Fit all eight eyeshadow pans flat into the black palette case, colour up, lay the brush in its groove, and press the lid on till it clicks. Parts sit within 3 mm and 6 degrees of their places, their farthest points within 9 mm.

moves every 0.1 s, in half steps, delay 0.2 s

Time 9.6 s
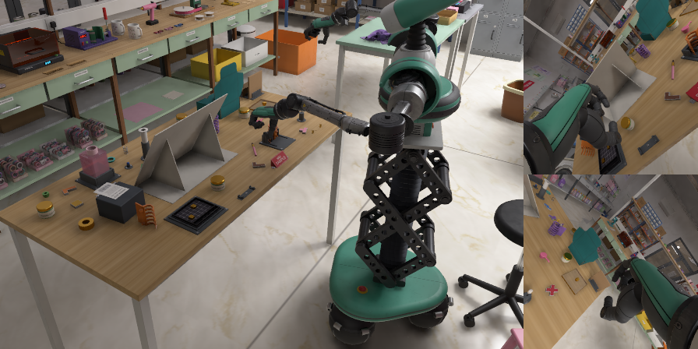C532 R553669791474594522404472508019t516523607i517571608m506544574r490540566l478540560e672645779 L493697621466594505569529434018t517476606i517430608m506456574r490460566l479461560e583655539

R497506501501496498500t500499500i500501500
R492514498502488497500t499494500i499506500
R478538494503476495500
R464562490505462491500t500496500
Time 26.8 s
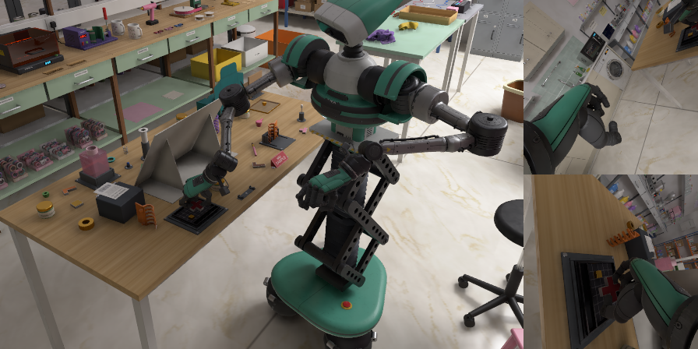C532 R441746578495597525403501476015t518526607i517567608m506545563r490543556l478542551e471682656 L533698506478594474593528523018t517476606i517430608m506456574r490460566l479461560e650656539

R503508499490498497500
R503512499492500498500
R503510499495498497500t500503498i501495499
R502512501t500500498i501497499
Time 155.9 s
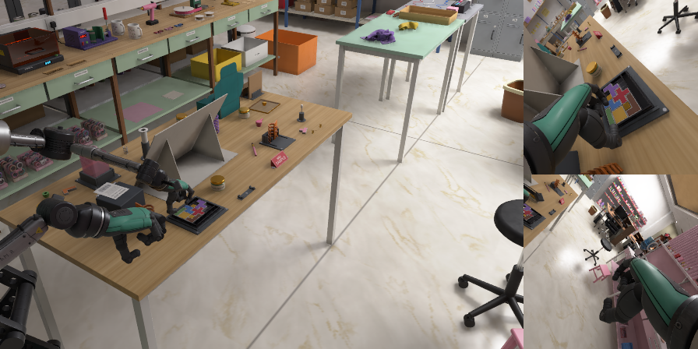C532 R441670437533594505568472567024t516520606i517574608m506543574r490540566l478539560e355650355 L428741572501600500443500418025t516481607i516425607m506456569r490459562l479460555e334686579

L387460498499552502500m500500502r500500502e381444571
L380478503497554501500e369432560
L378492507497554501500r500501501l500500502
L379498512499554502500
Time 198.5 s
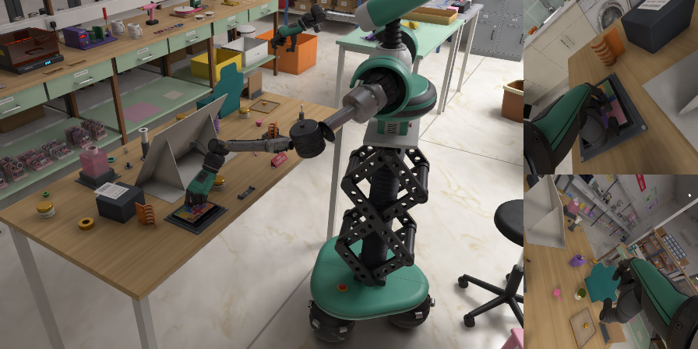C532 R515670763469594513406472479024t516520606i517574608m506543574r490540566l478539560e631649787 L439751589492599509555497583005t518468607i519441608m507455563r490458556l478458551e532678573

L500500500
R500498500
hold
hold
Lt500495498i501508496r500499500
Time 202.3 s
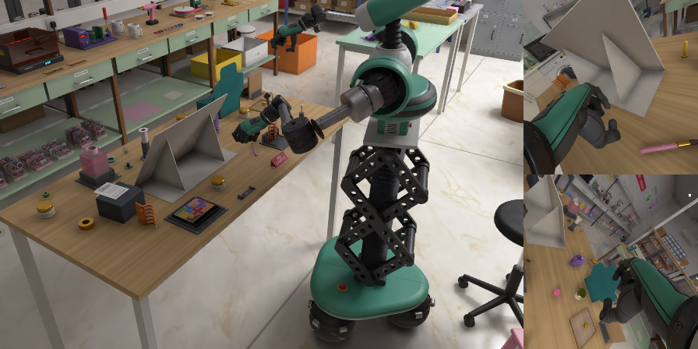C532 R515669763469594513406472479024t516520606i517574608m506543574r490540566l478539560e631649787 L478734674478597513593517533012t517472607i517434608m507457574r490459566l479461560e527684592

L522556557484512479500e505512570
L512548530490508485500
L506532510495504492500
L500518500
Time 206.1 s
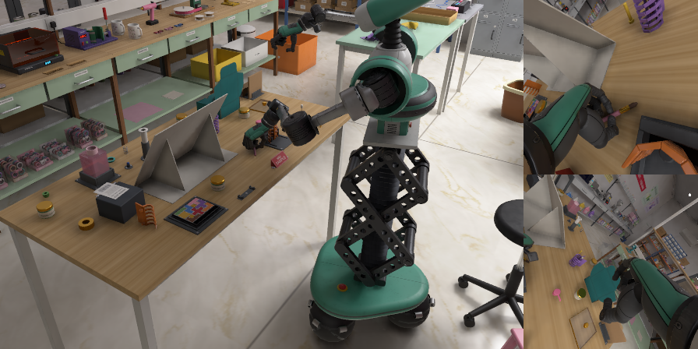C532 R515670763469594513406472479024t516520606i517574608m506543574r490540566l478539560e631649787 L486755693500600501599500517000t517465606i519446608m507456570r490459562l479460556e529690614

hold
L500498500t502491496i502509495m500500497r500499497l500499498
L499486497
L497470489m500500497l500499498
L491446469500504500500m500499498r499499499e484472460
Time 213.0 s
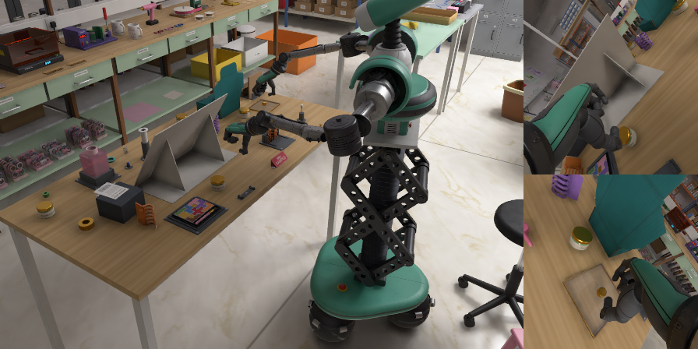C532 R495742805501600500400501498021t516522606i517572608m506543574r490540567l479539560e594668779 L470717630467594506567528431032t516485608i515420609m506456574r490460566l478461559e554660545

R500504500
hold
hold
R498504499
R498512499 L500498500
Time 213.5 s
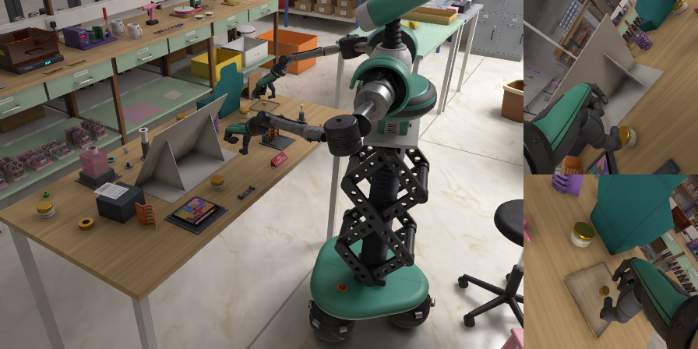C532 R495745805500600500400500498021t516522606i517572608m506543574r490540567l479539560e593670778 L471717630467594506567528431032t516485608i515420609m506456574r490460566l478461559e554660545

R498522499
R500528500
R498532499e484512488
R500530500
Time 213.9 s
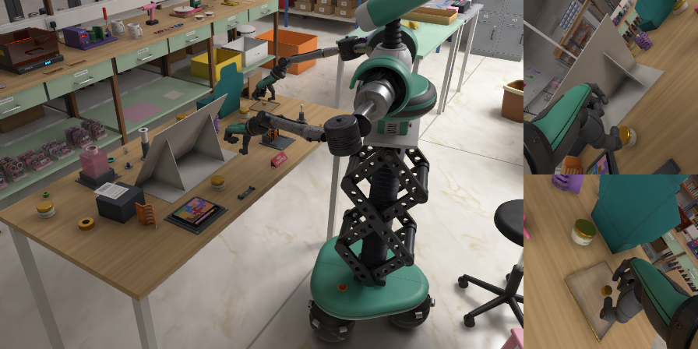C532 R495748805500600500400500498021t516522606i517572608m506543574r490540567l479539560e592672777 L471717630467594506567528431032t516485608i515420609m506456574r490460566l478461559e554660545

R500522500
R500516500
hold
Rm500501502
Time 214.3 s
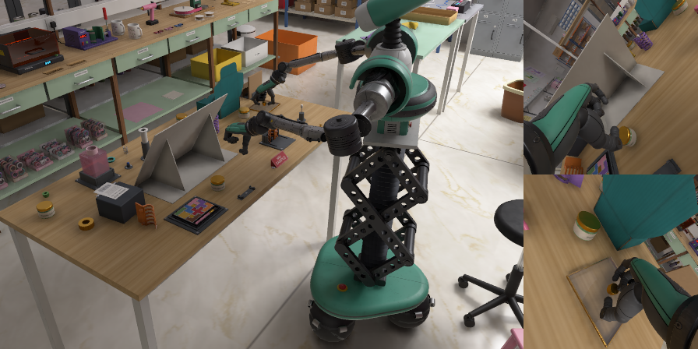C532 R495753805500600500400500498020t516522606i517571607m506543573r490540567l479539560e589675775 L470717630467594506567528431032t516485608i515420609m506456574r490460566l478461559e554660545

hold
hold
R503502502 L498496496
R505496503t501503500i500498501 L496492486499498502500
R503496502500498500500t501505500i500496501 L490494466499492502500
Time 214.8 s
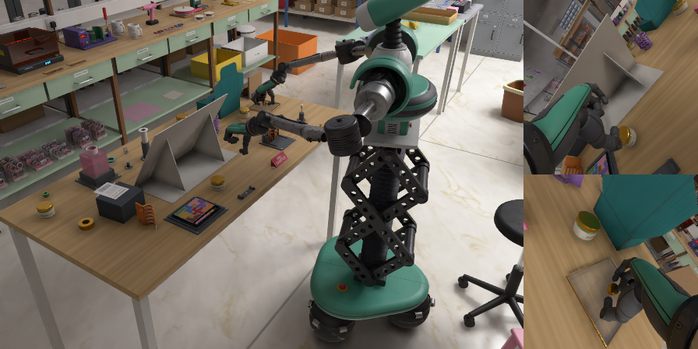C532 R495754805500600500400500498020t516522606i517571607m507543573r490540567l479539560e589675775 L471717629467594506567528431032t516485608i515420609m506456574r490460566l478461559e554660545

R502498501500498500500i501495500 L489498445500488500500
Rt500503500i500495500 L482500417500482500500
Ri501495500m500499500 L477498401500478500500
Rt500502500i500495500 L476500400500476500500
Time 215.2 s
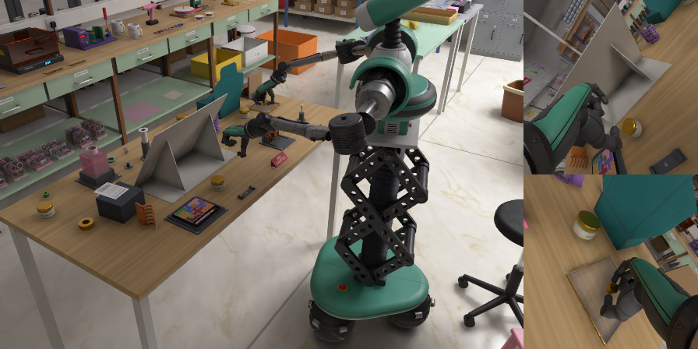C532 R495753805500600500400500497014t517526606i517567608m507544575r490540567l479539560e590675775 L469716620466594503571528435032t516485608i515420609m506456574r490460566l478461559e557658543

Rt500502500i500495500 L480504409500478500500
Rt500503500i500495500 L483514430499484502500
Rt500501499i500498499m500500499r500500499 L490524454499490502500
Rt501505498i501495497m500500497r500500497l500500498 L495528474
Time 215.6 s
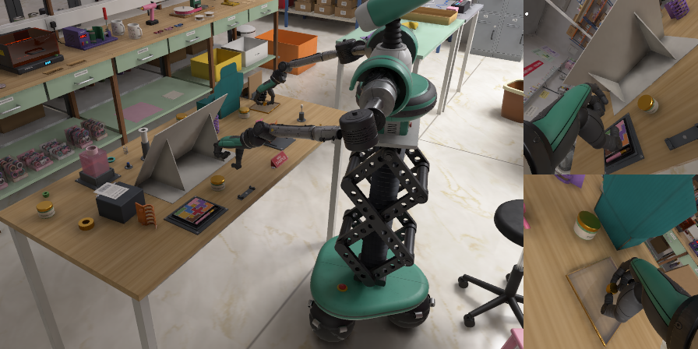C532 R495753805500600500400500497009t517528607i518562608m507543575r490540567l479539560e590675775 L464717600466594498580528448032t516485608i515420609m506456574r490460566l478461559e564653540

R500498500t501509496i502492495l500500497 L499522490500498500500
R500488500i502491495m500500497r500500497l501500497 L500512500
R501472498t501510496i502489495m500500497r500500497l501501497
R502450492m500500497r500500497
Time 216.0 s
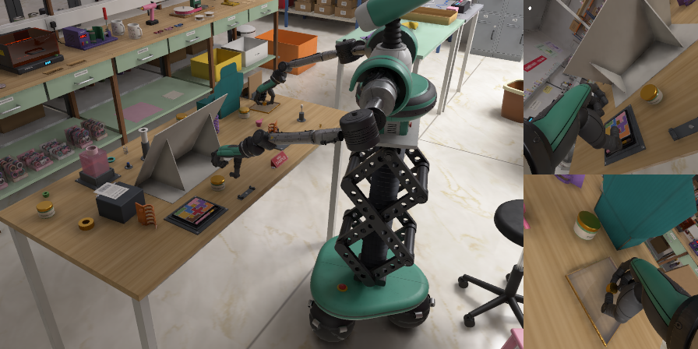C532 R495753805500600500400500497007t518530606i518561608m507543572r490540564l479539558e590675775 L463722595466594497582528450032t516485608i515420609m506456574r490460566l478461559e565653540

R504432481500496500500m500500497r500500497l500500498
R508418458501492503500m500500497r500500497l500500498
R514416434501486503500e552450531
R517416408502482504500m500500497r500501497l500501498e552452526
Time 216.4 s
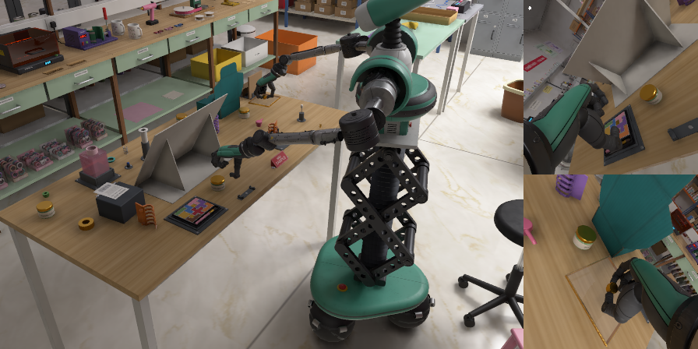C532 R496741803499600500400499495007t518531606i518562608m507543568r490540560l479540555e594669779 L463722595466594497582528450032t516485608i515420609m506456574r490460566l478461559e564654540

R520418391501480505500e553460520
R521430382501478505500
R522448380501476505500m500501498r499501499l500501499
R522470380500476504500
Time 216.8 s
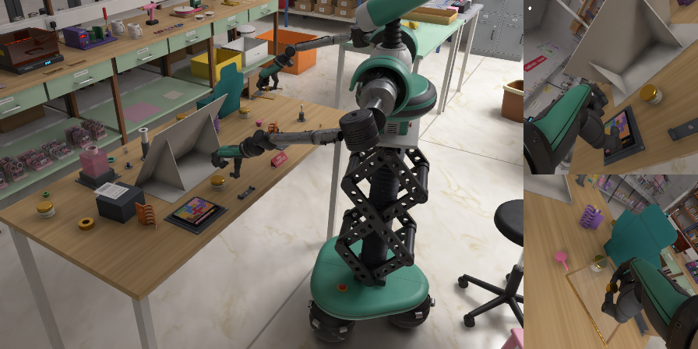C532 R499724783495600502402496483007t518531606i518562608m507543565r490541557l479541552e606660785 L463722595466594497582528450032t516485608i515420609m506456574r490460566l478461559e564654540

R524488382500476504500
R522498380500476504500m500501499r500502499
R522500380500478507500
R522498380500478507500e489500498
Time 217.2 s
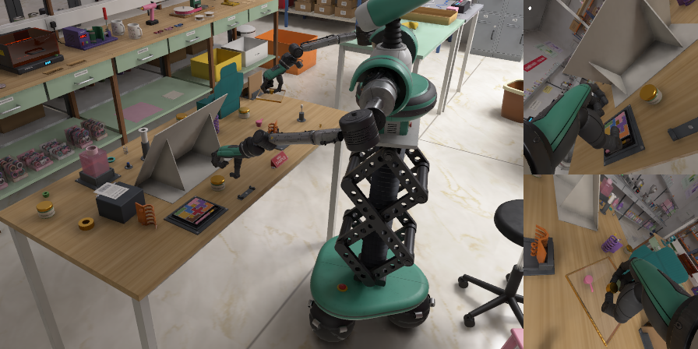C532 R504719758491600503406492466007t518531606i518562608m507544563r490542557l478541551e611658786 L463722595466594497582528450032t516485608i515420609m506456574r490460566l478461559e564654540

R523498383499476506500e483500497
R523498383499476506500e474504494
R523500383499478506500
R523500383499478506500
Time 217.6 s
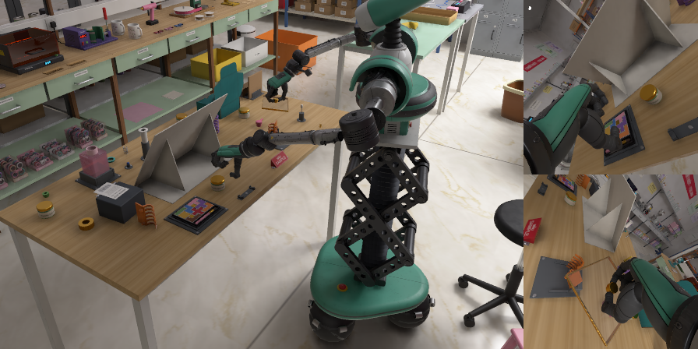C532 R509718733485599501414488451007t518531606i518562608m507545562r490543556l478541551e609658786 L463722595466594497582528450032t516485608i515420609m506456574r490460566l478461559e564654540

R523500383499478506500
R522500385500478507500
R522500392499478506500
R517498412499482506500e456510481
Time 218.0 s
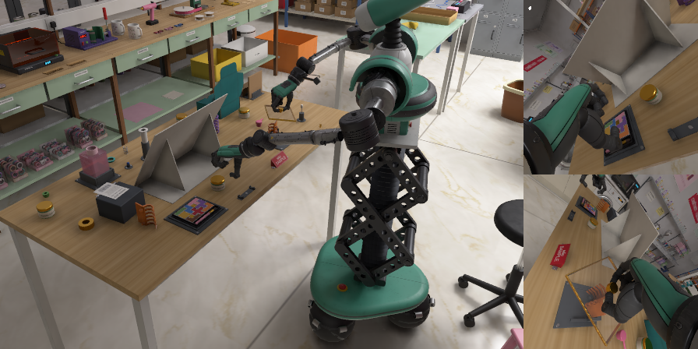C532 R514719708481598498424484437007t518531606i518562608m507545562r490543556l478541551e602661784 L463722595466594497582528450032t516485608i515420609m506456574r490460566l478461559e564654540

R514500434500486504500
R507502460499492502500
R504506481 L500498500
hold
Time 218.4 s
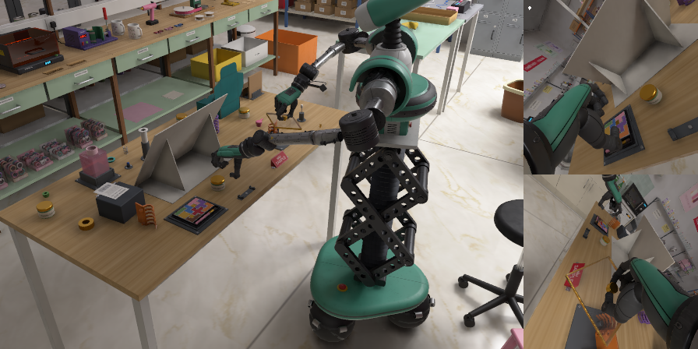C532 R517719690477597496433481429007t518531606i518562608m507545562r490543556l478541551e592664780 L463722595466594497582528450032t516485608i515420609m506456574r490460566l478461559e564654540

hold
R500500500
hold
hold
B504506504
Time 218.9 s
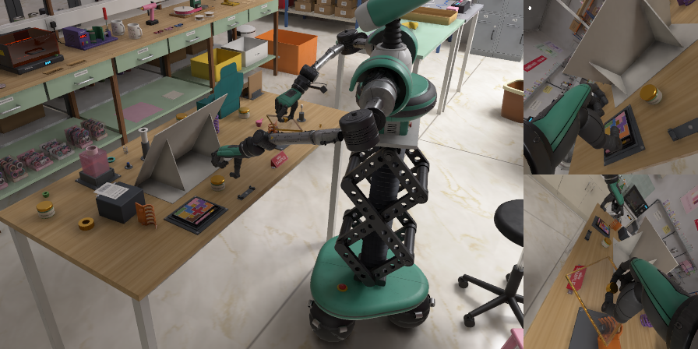C532 R517719689478597495433481428007t518531606i518562608m507545562r490543556l478541551e591665779 L463722595466594497582528450032t516485608i515420609m506456574r490460566l478461559e564654540

B511515511
B518526519
B525536526
B530545532
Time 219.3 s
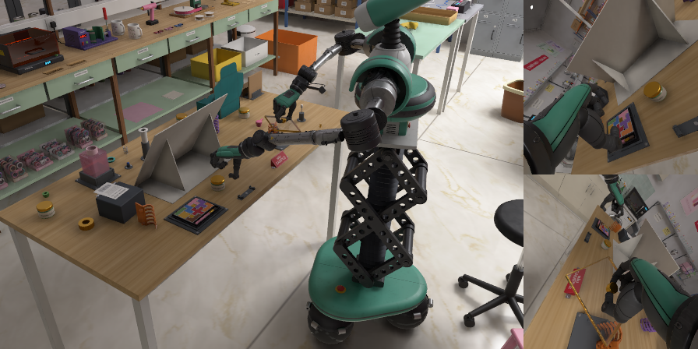C532 R514719685477597494434480427007t518531606i518562608m507545562r490543556l478541551e586665776 L462721590465594496583529452032t516485608i515420609m506456574r490460566l478461559e564654537

B534550536
B535553538
B535553538
B533551537
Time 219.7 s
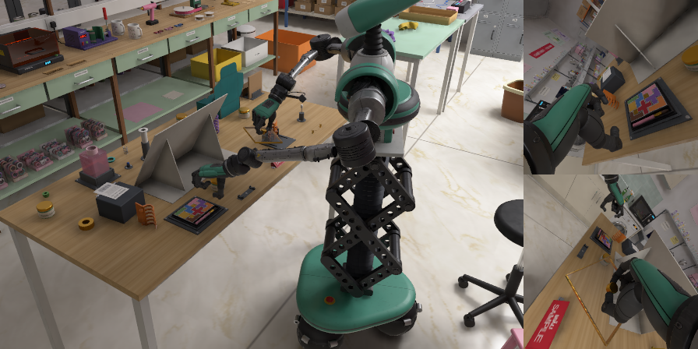C532 R493720659478597492442481421007t518531606i518562608m507545562r490543556l478541551e560665760 L450722560466594493587528460032t516485608i515420609m506456574r490460566l478461559e558654519

B531546534
R503498502 B527540529
B521531523
B514520515
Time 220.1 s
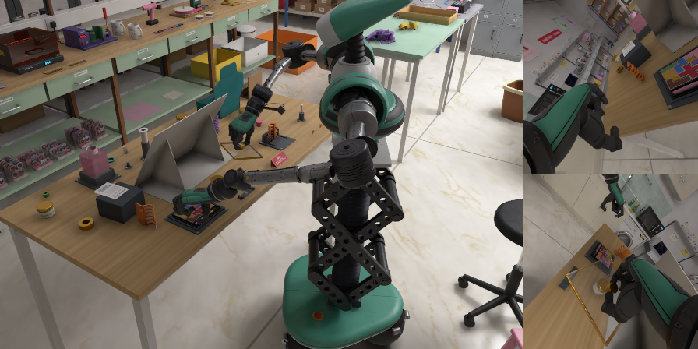C532 R474720629480597490450481415007t518531606i518562608m507545562r490543556l478541551e529665736 L442722526467594490591528470032t516485608i515420609m506456574r490460566l478461559e554654497

B507509507
hold
hold
hold
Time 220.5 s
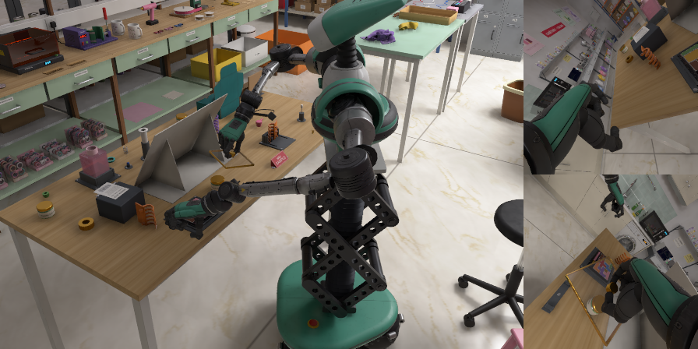C532 R468720618480597490454481413007t518531606i518562608m507545562r490543556l478541551e517665725 L440723514468594489592528473032t516485608i515420609m506456574r490460566l478461559e553654487

hold
hold
R497496494500504500500
R492492490499510502500
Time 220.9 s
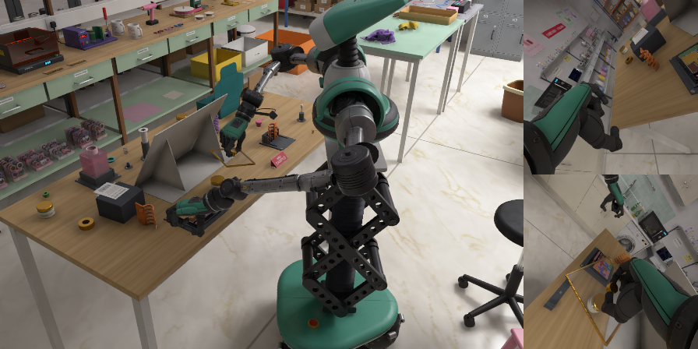C532 R469719619480597489453481414007t518531606i518562608m507545562r490543556l478541551e517665725 L441722515468594488592528473032t516485608i515420609m506456574r490460566l478461559e553654488

R482494475495520501500
R470498457490534501500
R456500437483548501500
R447500425478556501500
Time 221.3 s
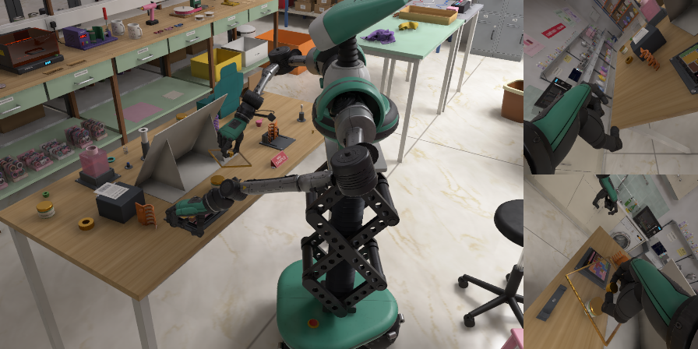C532 R466719615478597489444479420007t518531606i518562608m507545562r490543556l478541551e515667722 L441722515467594488592528473032t516485608i515420609m506456574r490460566l478461559e553654487

R443504420475560499500
R441512419477562496500e464562388
R439528418484564488500e464548365
R439544418494562478500e469534347
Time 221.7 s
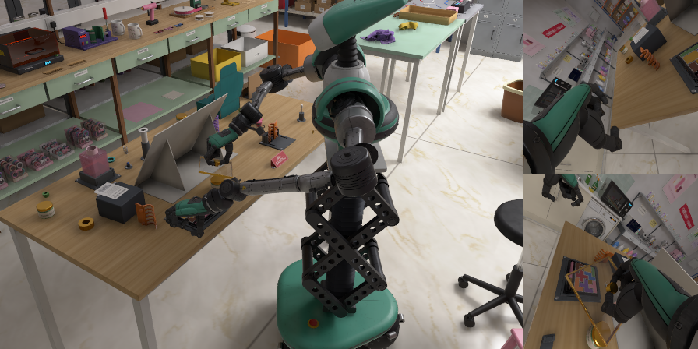C532 R454719599474595483418469452007t518531606i518562608m507545562r490543556l478541551e507680706 L440722515468594488592528473032t516485608i515420609m506456574r490460566l478461559e553654487

R445562424505556473500e480518342
R454574436511548469500e492504349
R468572456515534471500e495484379
R482562475513520478500e495470411
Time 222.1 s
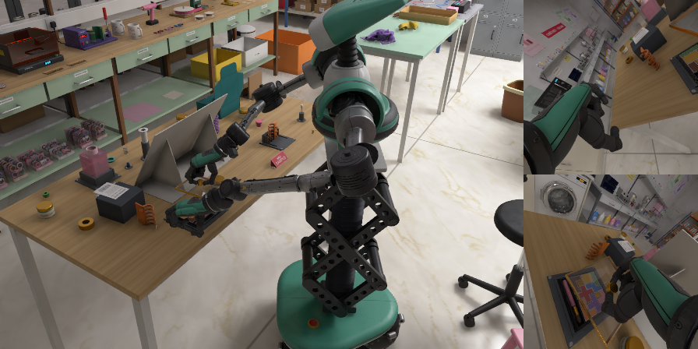C532 R443730583485598491402484492007t518531606i518562608m507545562r490543556l478541551e501688676 L440722515468594488592528473032t516485608i515420609m506456574r490460566l478461559e553654487

R491542492508510486500e496474449
R497524498504502493500e497486477
R500512500e498494492
R500506500
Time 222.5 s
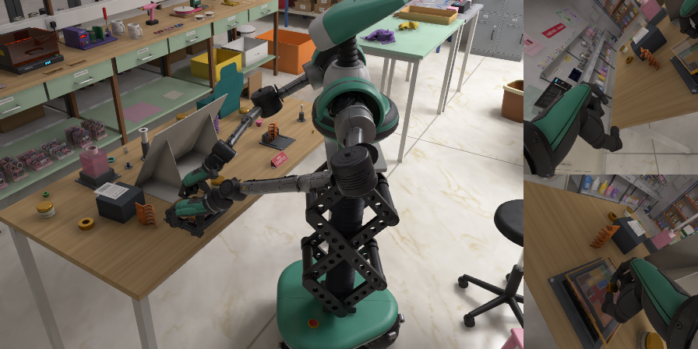C532 R439742579500600499400500505007t518531606i518562608m507545562r490543556l478541551e500684656 L440722515468594488592528473032t516485608i515420609m506456574r490460566l478461559e553654487

hold
hold
hold
hold
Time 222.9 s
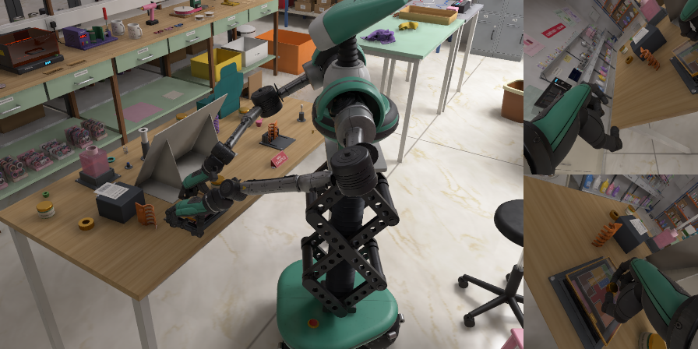C532 R439743579500600500400500504007t518531606i518562608m507545562r490543556l478541551e500683655 L440722515468594488592528473032t516485608i515420609m506456574r490460566l478461559e553654487

hold
R501498503
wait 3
R502502501
R502506501500502500500
R501510503
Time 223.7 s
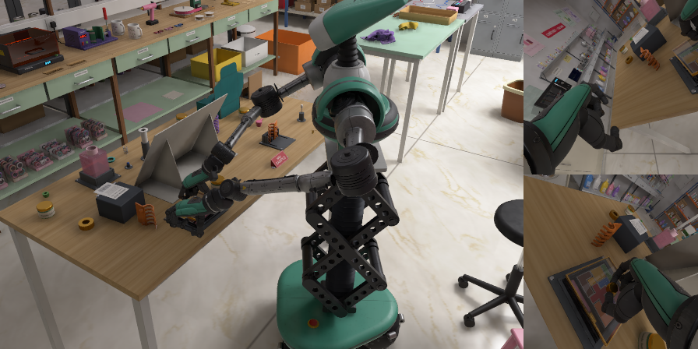C532 R439743579500600500400500505007t518531606i518562608m507545562r490543556l478541551e500683656 L440722515468594488592528473032t516485608i515420609m506456574r490460566l478461559e553654487

R499510502499502502500
R499510502
R500510500
R500510500
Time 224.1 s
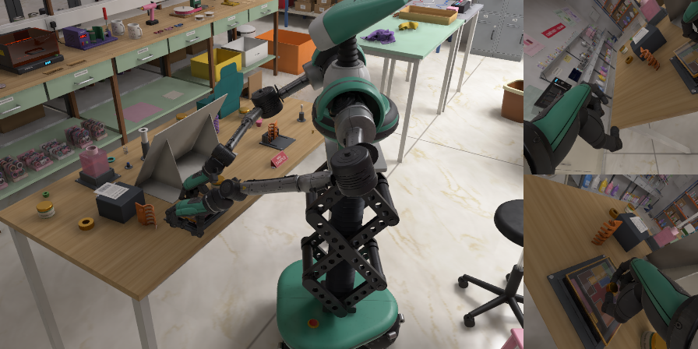C532 R439746579499600499400499506007t518531606i518562608m507545562r490543556l478541551e501684655 L440722515468594488592528473032t516485608i515420609m506456574r490460566l478461559e553654487

R502510501
R502512501
R500512500
R500510500
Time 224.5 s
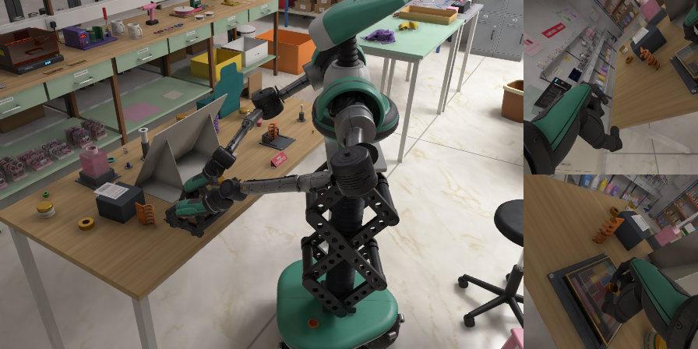C532 R440748579499600499400499506007t518531606i518562608m507545562r490543556l478541551e501685655 L440722515468594488592528473032t516485608i515420609m506456574r490460566l478461559e553654487

R500510500
R500510500
R500498500t500508497i502488494
R501498503
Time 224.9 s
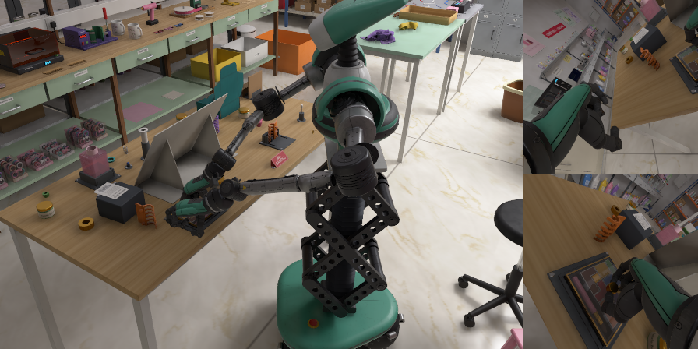C532 R439750579499600499400499506007t518531606i518562608m507545562r490543556l478541551e502686654 L441722515467594488592529473032t516485608i515420609m506456574r490460566l478461559e553654487

hold
hold
hold
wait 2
R500506500
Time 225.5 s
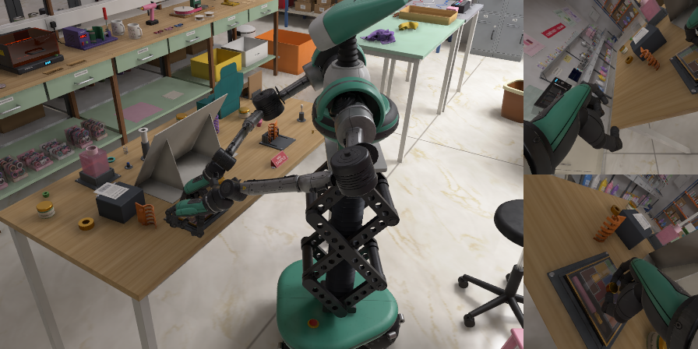C532 R439749579499600499400499506007t518531606i518562608m507545562r490543556l478541551e502686655 L441722515468594488592528473032t516485608i515420609m506456574r490460566l478461559e553654487

R500510500
R501516503
R501520503
R501526503
R501530503
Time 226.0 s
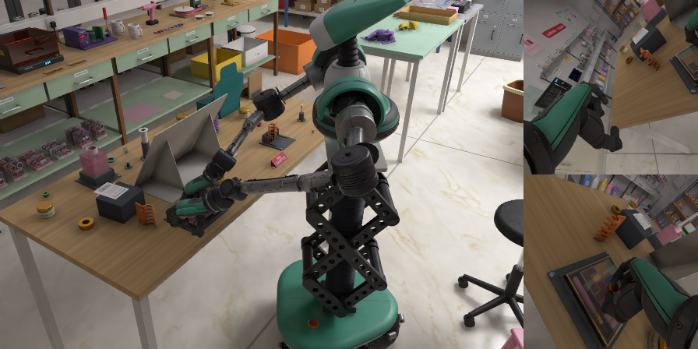C532 R439750579499600499400499506007t518531606i518561607m507545562r490543556l478541551e502686654 L441722515467594488592529473032t516485608i515420609m506456574r490460566l478461559e553654487

R501532503t501508497i502489496
R501534503
R501536503
hold
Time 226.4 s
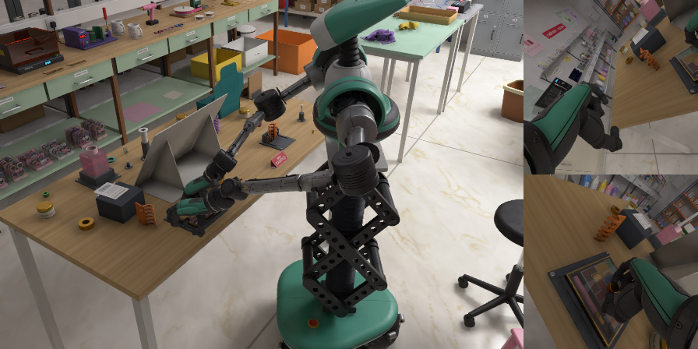C532 R440751579498600499400498506007t518531605i518562606m507545562r490543556l478541551e502686654 L441721515467594488592529473032t516485608i515420609m506456574r490460566l478461559e553654487

R499536502
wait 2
R498514503504500493500t500505499i501493499
R498494503t500501500i500498500
R498490503503500495500t500499500i500500499
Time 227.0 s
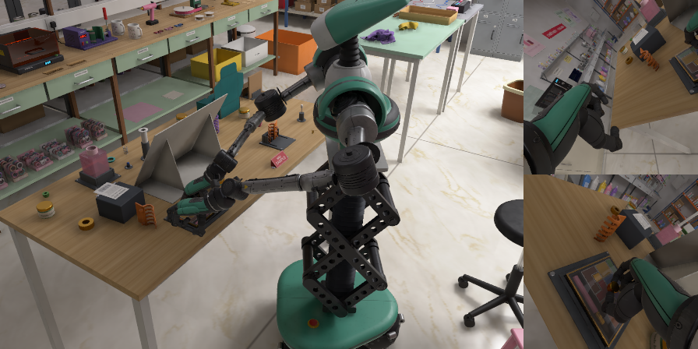C532 R440751579498600499400498506007t518532604i518562606m507545562r490543556l478541551e503687654 L441721515467594488592529473032t516485608i515420609m506456574r490460566l478461559e553654487

Rt500498499i500501499
R499492502t499498499i500502499
R499492502t499498500i500502500
R498488499t498495500i499505500m500499503r500498502l500499502
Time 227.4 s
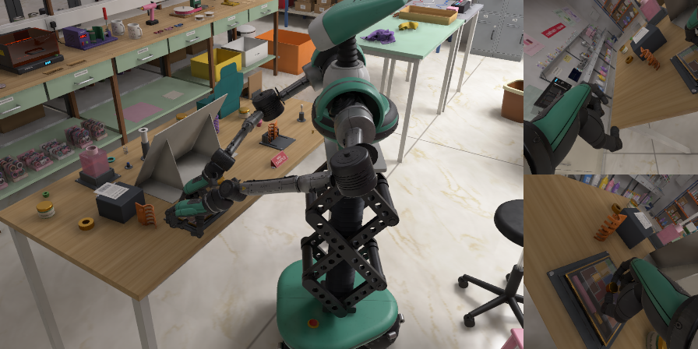C532 R439750580501600501400501506010t518529605i518564606m507545562r490543556l478541551e502686654 L440722515468594488592528473032t516485608i515420609m506456574r490460566l478461559e553654487

R500480500t499495500i499505501m500498507r500497504l501497503
R507458509498500503500t500496501m500498508r500498507l500498505
R514438524495500509500t500497501i499504501m500500506
R525426545490500517500t499493502i499508501m500501505r500500504l500500502e484490590
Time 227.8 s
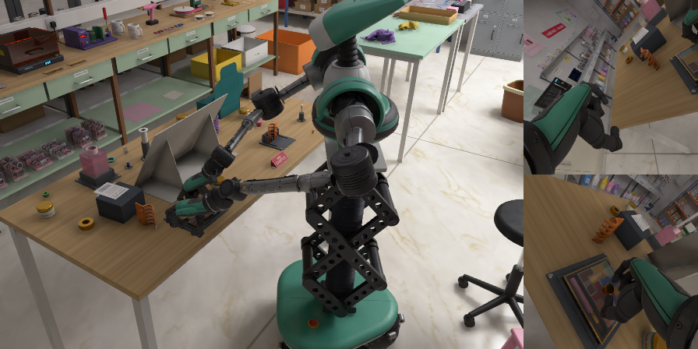C532 R440746580500600500400500506017t516524605i517569606m507543568r490541559l479539554e502685655 L440722515468594488592528473032t516485608i515420609m506456574r490460566l478461559e553654487

R535422563485500526500t498488508i498513508l501500502
R542426571482500527500t498489509i499508508r500500502
R543436569483500525500i499507506r500500502l501500502
R532456552488500521500
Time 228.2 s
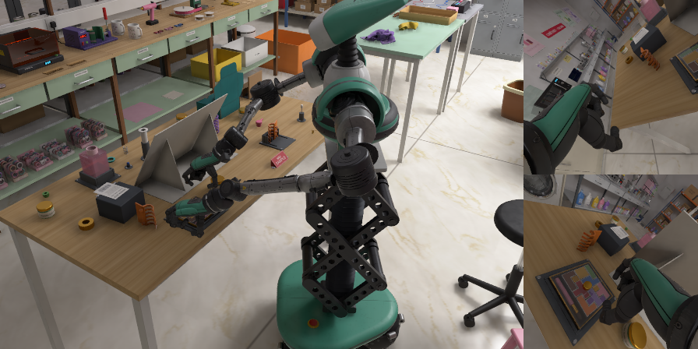C532 R445730590485599491401486506033t515514611i515580612m507544574r490540564l479539558e499684672 L440722515468594488592528473032t516485608i515420609m506456574r490460566l478461559e553654487

R518476532493500512500i500502501l500500501
R508492514497500505500t501500500
hold
hold
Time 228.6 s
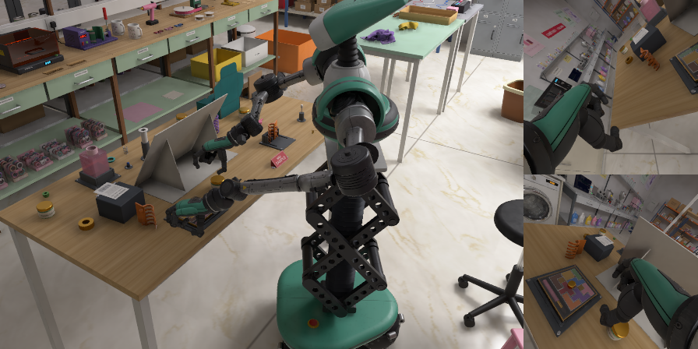C532 R450721599473595483404474508040t514510615i515584616m507544574r490540566l479539559e502684689 L441722515467594488592529473032t516485608i515420609m506456574r490460566l478461559e553654487

hold
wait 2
R499500497
hold
hold
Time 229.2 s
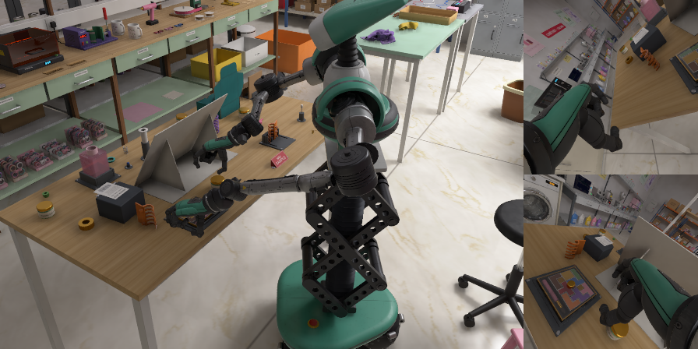C532 R450722599473595483404474508039t515510615i515584616m507544574r490540566l479539559e502684690 L441722515468594488592528473032t516485608i515420609m506456574r490460566l478461559e553654487

hold
hold
hold
hold
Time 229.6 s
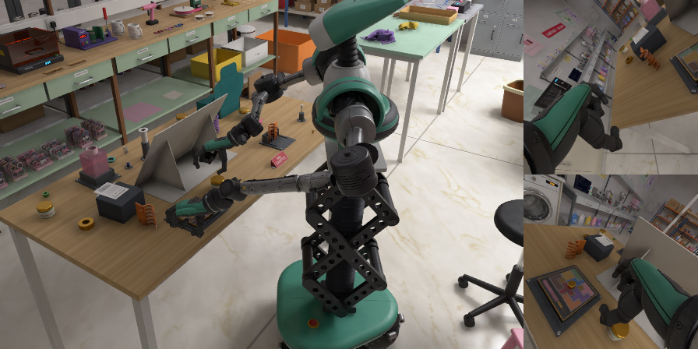C532 R450722599473595483404474508039t515510615i515584616m507544574r490540566l479539559e502684690 L440722515468594488592528473032t516485608i515420609m506456574r490460566l478461559e553654487

hold
hold
hold
hold
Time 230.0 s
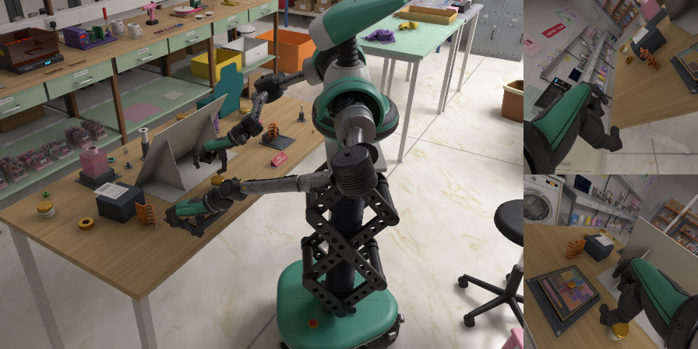C532 R450722599473595483404474508039t515510615i515584616m507544574r490540566l479539559e502684690 L440722515468594488592528473032t516485608i515420609m506456574r490460566l478461559e553654487

hold
hold
hold
hold
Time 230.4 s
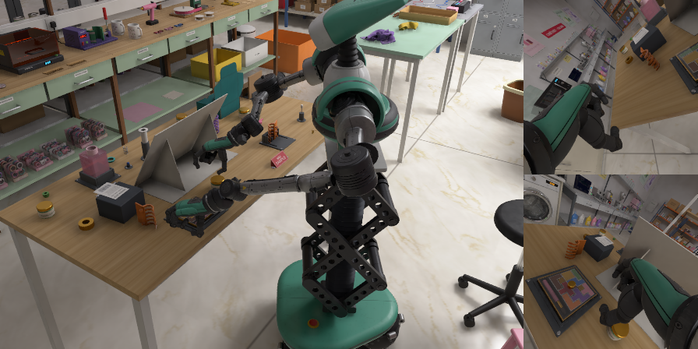C532 R450722599473595483404474508039t515510615i515584616m507544574r490540566l479539559e502684690 L440722515468594488592528473032t516485608i515420609m506456574r490460566l478461559e553654487

done
